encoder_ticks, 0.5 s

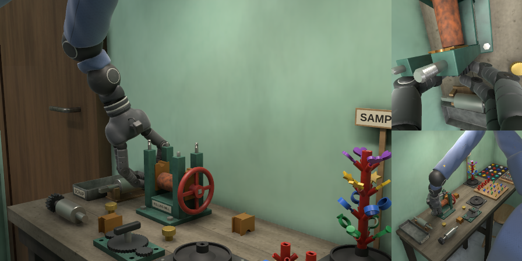R joints 133 3 -121 118 -59 5 25, 685 91 900, 40 -6 -91, -91 8 -41, 27, tips 0 -27 176, 15 29 178, -15 16 175. Torso joints 500. Camera 226 -844 1172, 53 83 -15, 84 -54 -1
3559,2084,671,3385,1378,2105,2327,27,0,-27,176,15,29,178,-15,16,175,500

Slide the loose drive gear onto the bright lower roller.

3560,2074,691,3384,1413,2124,2223,11,0,-14,172,15,16,175,-15,16,175,500
